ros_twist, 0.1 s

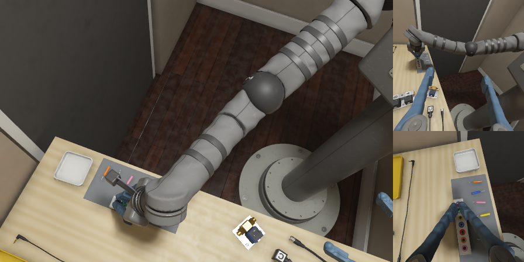R 758 -193 54, 32 -38 -87, -77 -64 0, 5. L 405 124 320, 6 -93 -37, -98 -12 14, 124. Camera 740 19 906, -27 -31 -91, -85 52 8

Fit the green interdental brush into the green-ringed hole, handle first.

right_twist: {linear: {x: -0.006, y: 0.008, z: -0.010}, angular: {x: 0.00, y: 0.00, z: 0.00}}
right_gripper: {position: 0.000}
left_twist: {linear: {x: 0.000, y: 0.000, z: 0.000}, angular: {x: 0.00, y: 0.00, z: 0.00}}
left_gripper: {position: 0.124}
